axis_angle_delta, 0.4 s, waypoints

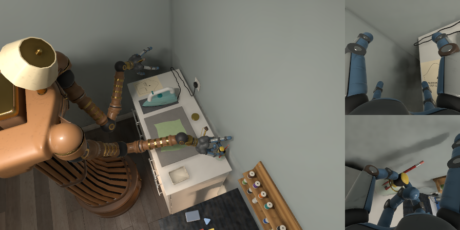R 882 -351 107, 82 -45 -35, -42 -89 15, 31, tips 0 -29 171, 147 0 157, -1 21 183, 26 0 114. L 639 482 231, 75 43 -50, 50 -87 0, 195, tips 0 110 179, 110 0 179, 0 -110 179, -110 0 179. Camera 369 -846 1586, 18 50 -85, 94 -35 -1

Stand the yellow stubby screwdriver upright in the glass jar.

right position: 0.0 0.1 0.0; gripper: 1.4; thumb: 0.0 0.5 0.0; index: 0.0 0.0 0.0; middle: -0.1 -0.3 0.0; ring: 0.0 0.0 0.1
